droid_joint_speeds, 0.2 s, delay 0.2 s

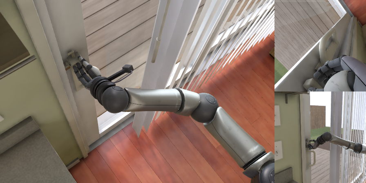R joints 82 14 121 75 24 82 57, 703 -34 1148, 98 -15 8, 9 3 -100, 20, tips 11 23 104, 18 54 104, 4 57 105, -10 61 102. Torso joints 767. Camera 321 213 1985, 22 -33 -92, -72 -69 8

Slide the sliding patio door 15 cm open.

[0.01, 0.18, -0.25, 0.53, 0.07, 0.52, -0.22, 0.57, -0.003, -0.005, 0.000, 0.000, 0.006, -0.004, 0.000, 0.012, 0.000, 0.000, 0.000, 0.000, 0.000]
